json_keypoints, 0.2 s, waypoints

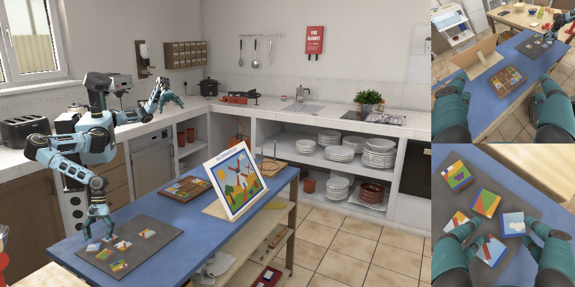R 101 -610 63, -6 -39 -92, -99 15 0, 67, tips 19 -42 131, 19 42 131, -19 42 131, -19 -42 131. L 464 84 436, 15 -80 -57, -99 -9 -13, 112, tips 19 66 131, 19 -66 131, -19 -66 131, -19 66 131. Base. Camera 389 -1820 848, 17 93 -32, 98 -18 -2
{"right": {"points": [108.4, -563.1, 172.6, 143.8, -616.9, 62.4, 57.7, -603.5, 62.7], "thumb": [18.6, -41.8, 130.8], "index": [18.6, 41.6, 131.0], "middle": [-18.6, 41.6, 131.1], "ring": [-18.6, -41.7, 131.2]}, "left": {"points": [445.6, 180.7, 505.3, 398.9, 78.1, 427.5, 528.9, 90.2, 445.2], "thumb": [18.6, 66.1, 131.0], "index": [18.6, -66.2, 131.0], "middle": [-18.6, -66.2, 131.0], "ring": [-18.6, 66.2, 131.0]}, "base": [0.0, 0.0, 0.000]}

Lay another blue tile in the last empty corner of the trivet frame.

{"right": {"points": [82.9, -582.1, 161.5, 122.6, -634.3, 51.9, 35.5, -627.7, 52.1], "thumb": [18.6, -41.4, 130.6], "index": [18.6, 41.2, 130.8], "middle": [-18.6, 41.8, 130.8], "ring": [-18.6, -41.8, 131.1]}, "left": {"points": [445.7, 180.4, 505.3, 399.1, 77.8, 427.5, 529.0, 89.8, 445.3]}, "base": [0.1, -0.1, 0.000]}
